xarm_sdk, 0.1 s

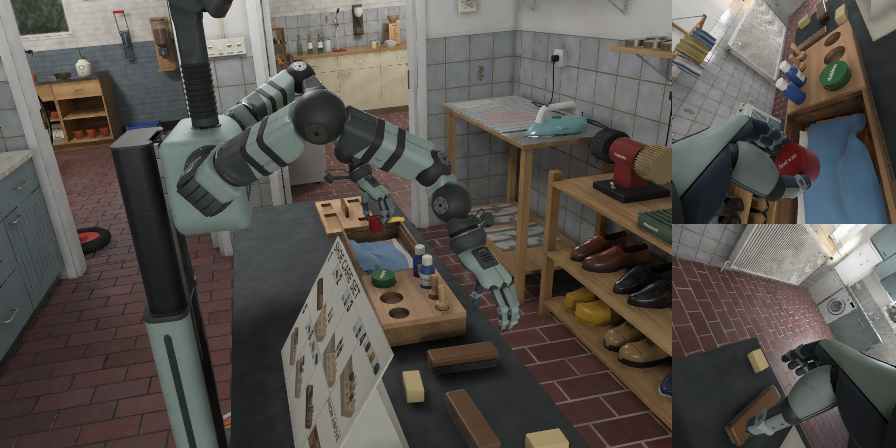R 563 -469 199, 0 0 -100, 40 -92 0, 76, tips 13 -5 105, 18 84 105, 3 84 105, -11 84 102. L 448 100 158, 0 0 -100, -69 72 0, 37, tips 13 -14 104, 18 -64 106, 3 -64 106, -11 -58 103. Base. Camera 251 -1259 728, 6 92 -39, 99 -10 -8
right.set_servo_cartesian([562.6, -468.9, 198.8, -179.9, -0.1, 23.3])
right.set_gripper_position(801)
right.move_thumb(12.8, -4.8, 104.7)
right.move_index(17.9, 83.7, 105.4)
right.move_middle(3.1, 83.8, 105.3)
right.move_ring(-11.0, 83.8, 102.0)
left.set_servo_cartesian([447.6, 99.5, 157.6, 180.0, 0.0, -136.2])
left.set_gripper_position(394)
left.move_thumb(12.6, -14.4, 104.5)
left.move_index(18.1, -64.3, 105.8)
left.move_middle(3.4, -64.4, 105.7)
left.move_ring(-10.6, -57.8, 102.5)
base.move(0.0, 0.0, 0.0)

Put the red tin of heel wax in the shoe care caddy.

right.set_servo_cartesian([562.6, -469.2, 198.7, -179.9, -0.1, 23.3])
right.set_gripper_position(803)
right.move_thumb(12.7, -4.8, 104.7)
right.move_index(17.8, 83.7, 105.5)
right.move_middle(3.2, 84.0, 105.3)
right.move_ring(-11.0, 84.0, 102.0)
left.set_servo_cartesian([436.8, 56.0, 158.0, 179.9, 0.0, -144.2])
left.set_gripper_position(234)
left.move_thumb(13.5, -29.0, 101.6)
left.move_index(17.4, -56.1, 104.6)
left.move_middle(3.9, -58.3, 104.4)
left.move_ring(-10.7, -57.8, 102.5)
